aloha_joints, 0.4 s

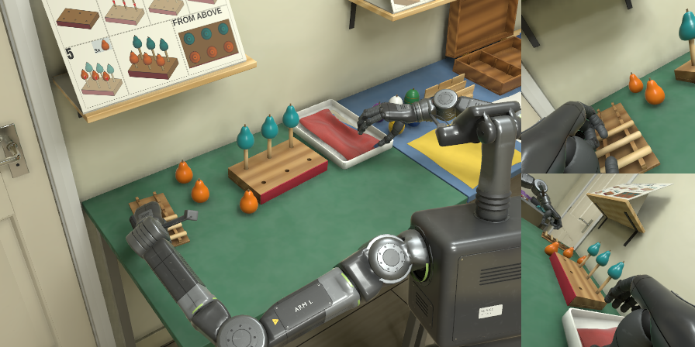R joints 111 30 -96 76 156 -34 -69, 644 33 95, 15 56 -82, 17 80 58, 62, tips 15 8 124, 21 85 125, 4 85 125, -13 86 121, -27 88 109. L joints -38 67 74 85 106 -56 -17, 422 657 57, 37 -21 -90, -92 -23 -32, 16, tips 16 -24 106, 17 -66 108, 6 -43 74, -10 -40 66, -21 -39 60. Torso joints 111. Base. Camera -673 643 1083, 77 -16 -62, -21 -98 0
[-0.659, 1.161, 1.299, 1.491, 1.846, -0.979, -0.290, 0.17, 0.016, -0.024, 0.106, 0.017, -0.066, 0.108, 0.006, -0.043, 0.074, -0.010, -0.040, 0.066, -0.021, -0.039, 0.060, 1.935, 0.516, -1.675, 1.320, 2.727, -0.589, -1.206, 0.65, 0.015, 0.008, 0.124, 0.021, 0.085, 0.125, 0.004, 0.085, 0.125, -0.013, 0.086, 0.121, -0.027, 0.088, 0.109, 0.111, 0.000, 0.000, 0.000]

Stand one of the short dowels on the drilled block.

[-0.652, 1.154, 1.274, 1.491, 1.850, -0.961, -0.304, 0.10, 0.017, -0.030, 0.105, 0.018, -0.061, 0.107, 0.006, -0.043, 0.073, -0.010, -0.040, 0.065, -0.021, -0.038, 0.060, 1.935, 0.516, -1.675, 1.320, 2.727, -0.589, -1.206, 0.65, 0.015, 0.007, 0.124, 0.021, 0.085, 0.125, 0.004, 0.085, 0.125, -0.012, 0.086, 0.121, -0.027, 0.088, 0.109, 0.111, 0.000, 0.000, 0.000]
